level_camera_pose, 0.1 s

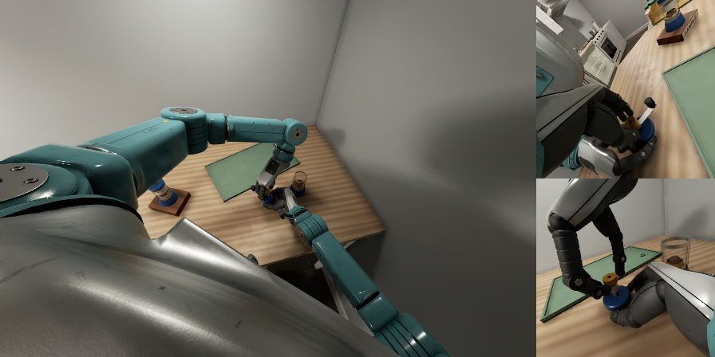R 2 589 335, -77 58 28, 35 0 94, 21, tips 16 21 125, 15 70 125, 6 45 63. L -3 530 335, 0 100 0, 58 0 82, 27, tips 15 -26 125, 24 -67 125, 6 -68 125. Base. Head 30 54. Camera 605, 0 81 59, 100 0 0
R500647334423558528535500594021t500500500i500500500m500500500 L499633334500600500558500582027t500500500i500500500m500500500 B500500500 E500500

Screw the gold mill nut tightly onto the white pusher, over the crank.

R501647334423558528535500594006t502518496i502482495
